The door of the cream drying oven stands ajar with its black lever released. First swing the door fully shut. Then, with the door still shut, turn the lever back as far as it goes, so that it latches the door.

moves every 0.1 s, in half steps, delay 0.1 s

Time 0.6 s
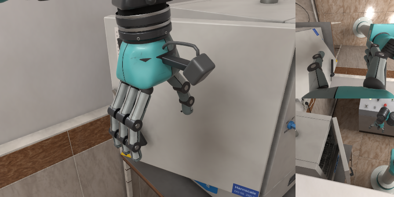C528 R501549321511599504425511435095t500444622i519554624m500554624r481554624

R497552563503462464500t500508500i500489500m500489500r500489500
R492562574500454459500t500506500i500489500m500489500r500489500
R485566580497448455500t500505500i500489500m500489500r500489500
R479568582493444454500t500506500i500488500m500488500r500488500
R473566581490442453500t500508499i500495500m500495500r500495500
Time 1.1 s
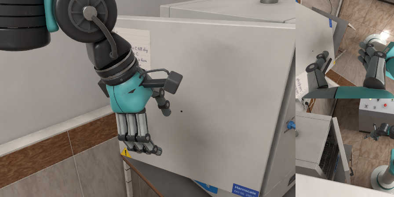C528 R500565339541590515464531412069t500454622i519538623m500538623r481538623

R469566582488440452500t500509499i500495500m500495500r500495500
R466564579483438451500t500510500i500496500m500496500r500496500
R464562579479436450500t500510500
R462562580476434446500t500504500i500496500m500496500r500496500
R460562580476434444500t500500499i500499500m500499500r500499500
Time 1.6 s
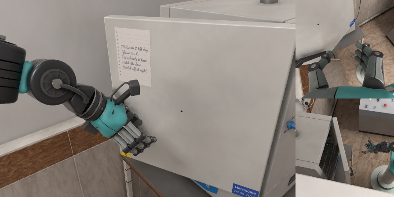C528 R492582361564569533531516406051t500465622i519531623m500531623r481531623

R463560583474436445500t500501500
R469558588472440445500t500505500i500498500m500498500r500498500
R472558596475446451500t500517498i500492499m500492499r500492499
R474558595479454458500t500501500i500501500m500501500r500501500
R475556582481462466500t500501500i500501500m500501500r500501500
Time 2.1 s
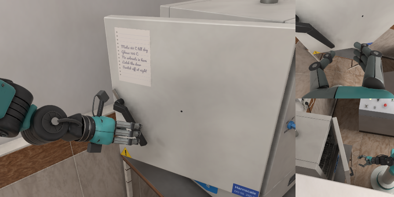C528 R483597385568548556572470438039t500472621i519526623m500526623r481526623

R477554566483468473500t500495500i500504500m500504500r500504500
R490550550488480484500t500497500i500502500m500502500r500502500
R506542542492490492500
R524534539
R534528539
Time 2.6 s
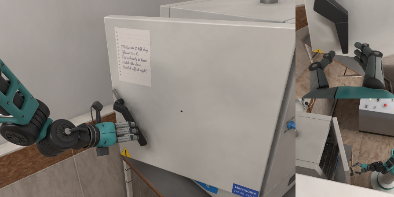C528 R481610400564544564576450459045t500469621i519529623m500529623r481529623

R538524536
R533520533
R527514532502504500500
R523508535503508497500
R524504548505510497500
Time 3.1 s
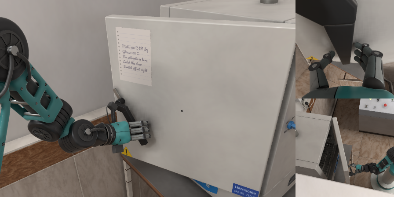C528 R489615410565543563575450457045t500469621i519529623m500529623r481529623

R531500556509512494500
R540500568516512490500
R548498575521512484500
R554498575522512482500
R554500569518512481500
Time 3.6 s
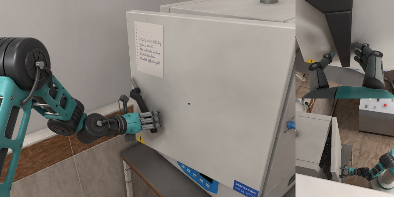C528 R500615427575528560565450443045t500469621i519529623m500529623r481529623

R552500559513512484500
R545498547510512489500
R535498532505510495500
R527500524501510498500
R519500518502508500500
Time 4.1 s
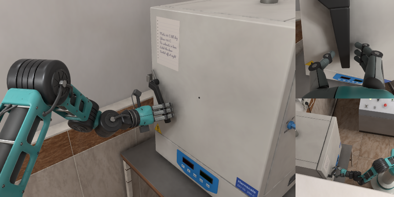C528 R511615440583515553553450432045t500469621i519530623m500529623r481529623

R514500513500506500500
R508500506500502500500
hold
Ri500501502
hold
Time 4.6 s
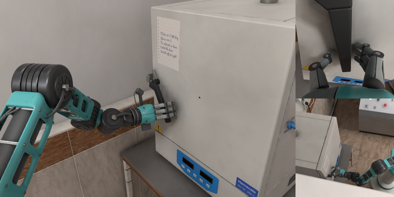C528 R513615441585514550550450429045t500469621i519529622m500529623r481529623

R505500503t500502500i500499502m500498500r500498500
R500500500t500505500i500496501m500495500r500495500
R493498496i500496501
R486498493t500505500m500495500r500495500
R481498490t500504500i500496500m500495500r500495500
R483498490t500504500i500496500m500495500r500495500
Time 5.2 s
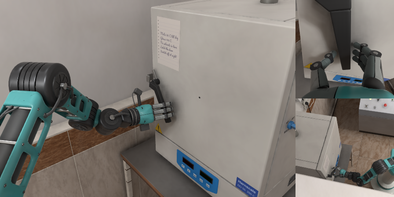C528 R511614440585515550550450430036t500473621i519526623m500524623r481524623

R485498491500498500500t500504500i500496500m500495500r500495500
R490500494t500504500i500496500m500495500r500495500
R495500497t500504500i500496500m500495500r500495500
Rt500504500i500496500m500495500r500495500
R500498498498500500500t500504501i500496501m500501500r500501500
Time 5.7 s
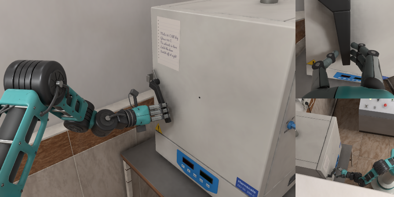C528 R509614439585515551551450430025t500478621i519520623m500519623r481519623

R501496498495500497500t500504501i500496501m500501500r500501500
R503494495491498490500t500504500i500496500
R508488490485496483500t500501500i500494500
R513480484480496478500i500494500
R517468479472496472500i500494500
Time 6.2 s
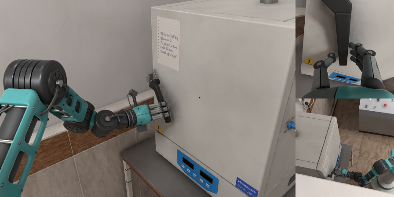C528 R509613437584512552548440436027t500477623i519515623m500519623r481519623

R521460476466494465500t500504499i500494500
R521454476466492461500t500505499i500494500
R518450481464492462500i500494500
R515448486462492462500t500509498i500498499m500498500r500498500
R512446489462490464500t500525492i500493496m500490497r500490497
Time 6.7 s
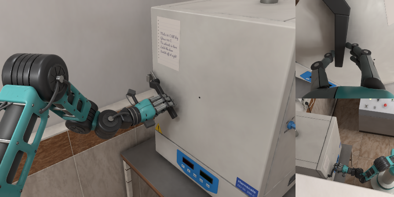C528 R513602432583502556526410466035t500469623i519508624m500519623r481519623

R509446494462488464500t500538483i500487492m500483494r500483494
R505444497463488466500t500543477i500482490m500481492r500481492
R500448500466490469500t500537480i500478488m500487494r500487494
R497456503471492476500i500473486m500487494r500490496
R497466503483492488500
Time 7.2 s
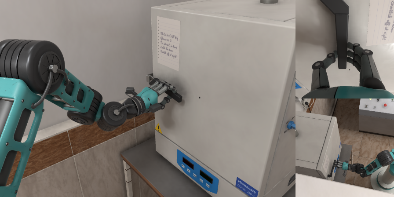C528 R514590431577499563502400496017t500478621i519511624m500510621r481508620

R497476503i500474487
R497486503500496500500i500475487m500488495
R497494503502498500500
hold
hold
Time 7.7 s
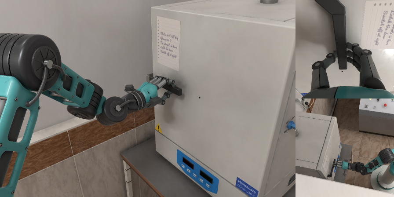C528 R514587432576500565498400502017t500477621i519509624m500509621r481509620

R498498500t500525490i500484492m500492497r500493497
Rt500506499i500496499m500498500r500498500
Rt500499500i500501500m500501500r500501500
hold
Rt500501500i500501500m500501500r500501500
Rt500501499i500502500m500502500r500502500
R500502500t500498499i500504500m500504500r500504500
Rt500494499i500509499m500512501r500512501
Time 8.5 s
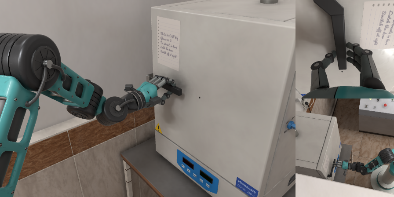C528 R513587432575500566499400501022t500473622i519511624m500511621r481510620

Rt500489500i500515500m500516502r500516503
Rt500487500i500520499m500518502r500518502
Rt500487500i500519499m500517501r500517501
Rt500488500i500517499m500515500r500516500
Rt500488500i500514499m500514500r500515500
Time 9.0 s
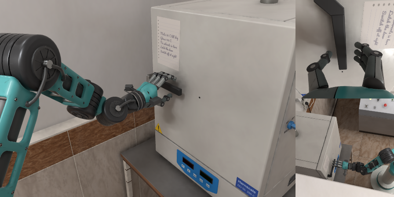C528 R513587432575500566499400501056t500461622i519532623m500531623r481531623

Rt500488500i500513500m500513500r500514500
Rt500487500i500513500m500513500r500513500
Rt500486500i500512500m500513500r500512500
Rt500487500i500512500m500512500r500512500
Rt500492500i500512500m500511500r500510500
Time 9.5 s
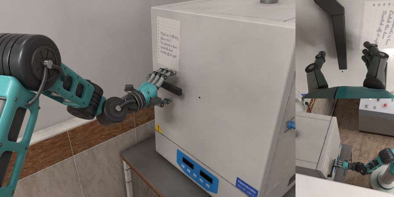C528 R513587432575500566499400501093t500443622i519551623m500551623r481551623

Rt500495500m500508500r500510500
Ri500506500m500506500
hold
Rm500502500
hold
R497500497
R489500490
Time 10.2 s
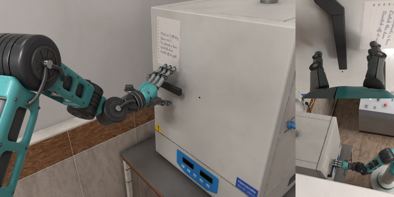C528 R513587432575500566499400501106t500436622i519563623m500563623r481563623

R476500479
R463500468
R448500455
R440502449
R440500449
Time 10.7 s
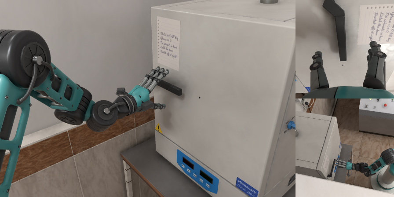C528 R506587425575500566499400501106t500436622i519563623m500563623r481563623

R447500453
R460500465
R473502476
R487500489
hold
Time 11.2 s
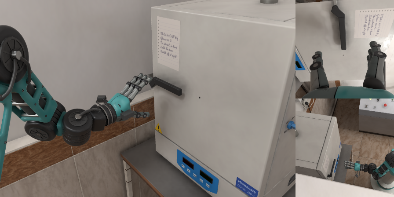C528 R493587414575500566499400501106t500436622i519563623m500563623r481563623

hold
hold
hold
hold
hold
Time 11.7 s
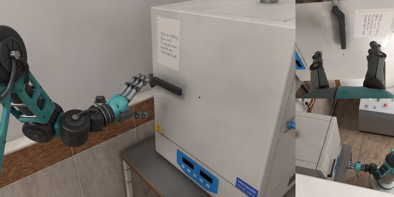C528 R493587414575500566499400501106t500436622i519563623m500563623r481563623

hold
hold
hold
hold
hold
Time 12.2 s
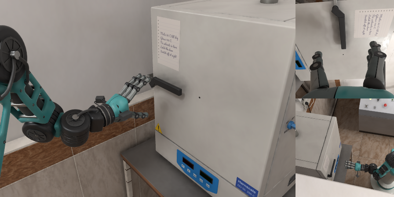C528 R493587414575500566498400501106t500436622i519563623m500563623r481563623

done
